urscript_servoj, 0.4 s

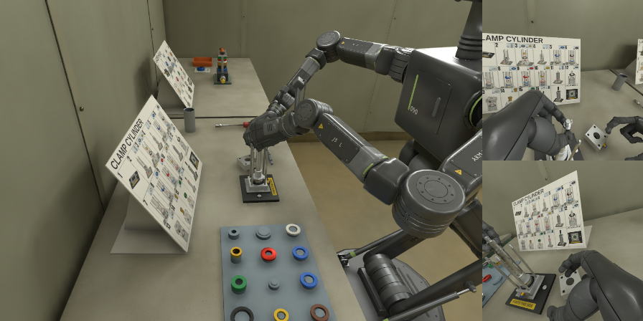R joints 98 61 -129 100 -135 -12 -74, 512 -186 83, 0 85 -53, 100 0 0, 60, tips 15 9 124, 24 84 125, 6 84 125, -10 40 66, -22 39 59. L joints 75 32 -71 102 53 -54 87, 546 -26 183, -1 -67 -74, -100 -1 2, 4, tips 15 -33 124, 16 -58 126, 6 -45 63, -10 -43 56, -22 -42 51. Torso joints 273. Base. Camera 678 780 614, -8 -85 -53, -100 8 2
servoj([1.7089, 1.0593, -2.2453, 1.7416, -2.3577, -0.2107, -1.2926]) # right
rq_move(97) # right
set_thumb([0.015, 0.009, 0.124]) # right
set_index([0.024, 0.084, 0.125]) # right
set_middle([0.006, 0.084, 0.125]) # right
set_ring([-0.010, 0.040, 0.066]) # right
set_little([-0.022, 0.039, 0.059]) # right
servoj([1.3102, 0.5506, -1.2335, 1.7735, 0.9181, -0.9472, 1.5126]) # left
rq_move(244) # left
set_thumb([0.015, -0.033, 0.124]) # left
set_index([0.016, -0.058, 0.126]) # left
set_middle([0.006, -0.045, 0.063]) # left
set_ring([-0.010, -0.043, 0.056]) # left
set_little([-0.022, -0.042, 0.051]) # left
set_torso([0.273])
set_base([0.000, 0.000, 0.0000])

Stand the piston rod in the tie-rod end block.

set_index([0.024, 0.083, 0.125]) # right
set_middle([0.006, 0.083, 0.125]) # right
set_ring([-0.010, 0.041, 0.065]) # right
set_little([-0.021, 0.039, 0.059]) # right
servoj([1.3105, 0.5497, -1.2330, 1.7742, 0.9172, -0.9475, 1.5139]) # left
rq_move(233) # left
set_thumb([0.016, -0.029, 0.124]) # left
set_index([0.016, -0.061, 0.126]) # left
set_ring([-0.010, -0.042, 0.056]) # left
set_little([-0.021, -0.041, 0.051]) # left
set_base([0.000, 0.000, -0.0001])
